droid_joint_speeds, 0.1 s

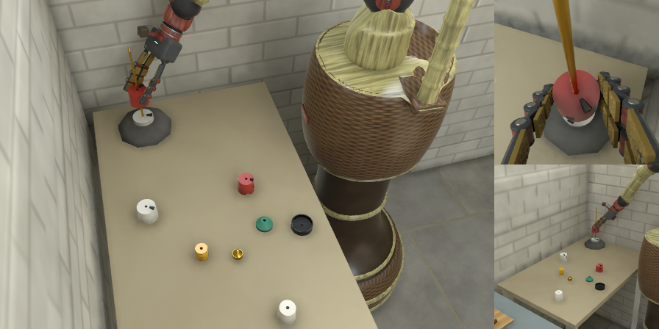R joints 25 -4 96 47 -110 -33 -110, 654 -132 142, 58 30 -76, 45 -89 -1, 53. Torso joints 320. Camera 575 983 1086, -13 -64 -76, -98 20 1

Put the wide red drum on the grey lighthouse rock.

[0.00, 0.36, 0.00, -0.17, 0.30, 0.05, -0.35, 0.67, 0.000]
